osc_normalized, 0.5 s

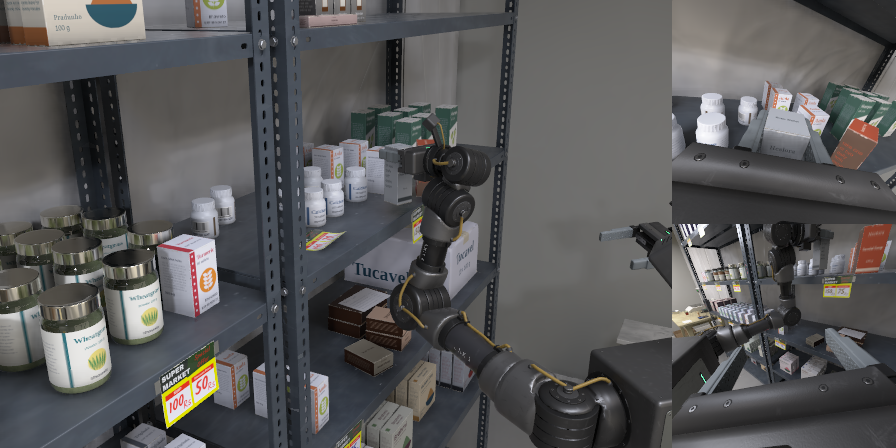R 372 -53 326, 8 99 -7, 98 -7 16, 110. L 585 386 522, 92 39 -3, 39 -92 0, 44. Camera -750 855 838, 92 -23 -32, -25 -97 -1

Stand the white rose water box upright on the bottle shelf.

[0.000, 0.000, 0.000, 0.000, 0.000, 0.000, -1.00, -0.052, 0.276, -0.024, 0.001, 0.001, 0.140, 0.38]
